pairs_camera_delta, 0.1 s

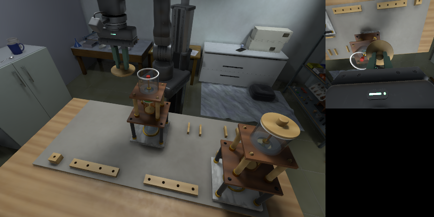R -141 -153 521, -2 74 67, -98 -16 14, 19. Base. Camera 655, 2 -74 -67

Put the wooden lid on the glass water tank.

position x=+43 y=-25 z=-6 rotation rx=+0.0 ry=+0.2 rz=-0.2 grip=-19 | base forward=+0 left=+0 turn_left=+0.0
